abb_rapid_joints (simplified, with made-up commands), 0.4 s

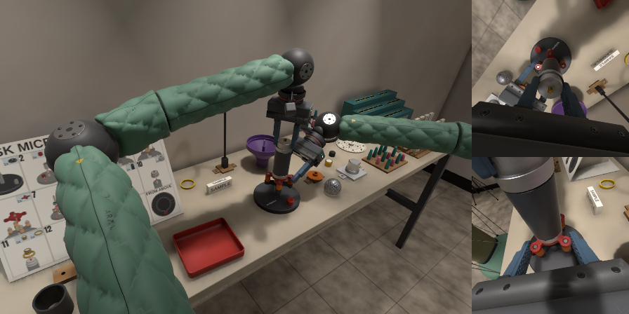R joints 93 52 -96 106 -38 60 108, 714 -111 91, -26 78 -57, 95 32 0, 66. L joints 99 20 -80 99 101 -101 -142, 706 -87 209, 0 0 -100, 68 74 -1, 39. Torso joints 462. Camera 104 273 587, 80 -28 -54, -31 -95 4
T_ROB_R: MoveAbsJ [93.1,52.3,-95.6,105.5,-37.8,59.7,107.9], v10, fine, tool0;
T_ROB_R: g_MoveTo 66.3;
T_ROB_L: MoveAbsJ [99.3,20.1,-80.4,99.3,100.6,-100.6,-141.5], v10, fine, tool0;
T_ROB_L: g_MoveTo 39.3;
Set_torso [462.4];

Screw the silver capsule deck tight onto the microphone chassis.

T_ROB_R: MoveAbsJ [93.2,52.3,-95.6,105.6,-37.9,59.8,107.9], v10, fine, tool0;
T_ROB_R: g_MoveTo 56.5;
T_ROB_L: MoveAbsJ [97.8,19.8,-78.7,99.3,99.4,-102.2,-167.1], v20, fine, tool0;
T_ROB_L: g_MoveTo 29.7;
